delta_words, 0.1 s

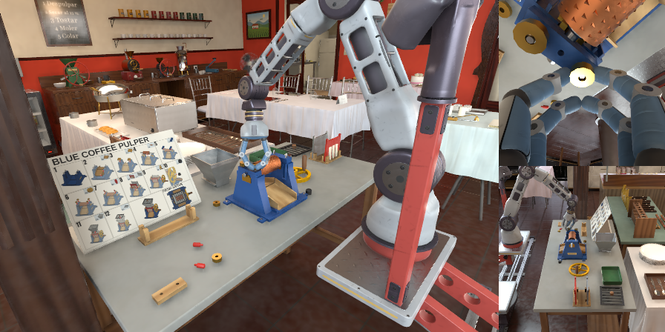R 7 369 896, 0 96 -26, 100 0 -3, 21, tips 18 -18 146, 18 19 146, -18 7 142, -18 -8 143. Base. Camera 550, -1 38 92, 100 3 0

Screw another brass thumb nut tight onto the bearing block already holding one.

R left 8 away 2 cw 30 close 15t500509497i500484494m500496499r500503499 B500500500
